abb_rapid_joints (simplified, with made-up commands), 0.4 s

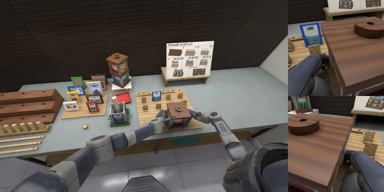R joints 72 38 -75 49 96 -51 -39, 503 -334 37, -2 58 -81, 100 3 0, 96, tips 14 -20 118, 20 116 118, 3 115 120, -13 113 118, -29 110 98. L joints -25 42 -64 38 -4 -27 108, 502 -239 37, 0 -56 -83, -100 0 0, 96, tips 14 19 118, 20 -117 117, 3 -116 119, -12 -114 117, -29 -111 98. Torso joints 719. Base. Head -7 48. Camera 113 -13 778, 66 -8 -75, -12 -99 0
T_ROB_R: MoveAbsJ [71.7,38.4,-75.2,49.4,96.5,-51.4,-38.5], v10, fine, tool0;
T_ROB_R: g_MoveTo 96.0;
T_ROB_R: Set_thumb [14.5,-20.2,118.1];
T_ROB_R: Set_index [20.1,115.7,117.6];
T_ROB_R: Set_middle [3.2,115.1,120.0];
T_ROB_R: Set_ring [-12.6,113.3,117.9];
T_ROB_R: Set_little [-28.6,109.9,98.4];
T_ROB_L: MoveAbsJ [-24.8,42.0,-64.1,37.6,-3.7,-26.9,107.7], v10, fine, tool0;
T_ROB_L: g_MoveTo 96.0;
T_ROB_L: Set_thumb [14.5,18.7,118.3];
T_ROB_L: Set_index [19.8,-116.6,116.6];
T_ROB_L: Set_middle [3.2,-116.1,118.9];
T_ROB_L: Set_ring [-12.1,-114.0,117.4];
T_ROB_L: Set_little [-28.6,-111.2,97.5];
Set_torso [719.0];
Set_base [0.0,0.0,0.0];
Set_head [-6.9,48.4];

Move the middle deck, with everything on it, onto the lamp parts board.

T_ROB_R: MoveAbsJ [70.2,38.4,-74.4,47.5,97.2,-51.4,-40.2], v20, fine, tool0;
T_ROB_R: Set_thumb [13.1,4.9,124.2];
T_ROB_R: Set_index [20.2,93.0,124.4];
T_ROB_R: Set_middle [4.5,102.5,122.5];
T_ROB_R: Set_ring [-12.6,113.1,117.9];
T_ROB_R: Set_little [-28.6,110.6,98.3];
T_ROB_L: MoveAbsJ [-25.7,42.4,-63.9,35.4,-3.4,-25.1,107.5], v30, fine, tool0;
T_ROB_L: Set_thumb [12.9,-4.9,124.0];
T_ROB_L: Set_index [20.8,-98.8,122.5];
T_ROB_L: Set_middle [4.6,-102.8,121.6];
T_ROB_L: Set_ring [-12.1,-113.8,117.5];
T_ROB_L: Set_little [-28.6,-111.3,97.8];
Set_base [-0.1,-0.1,0.0];
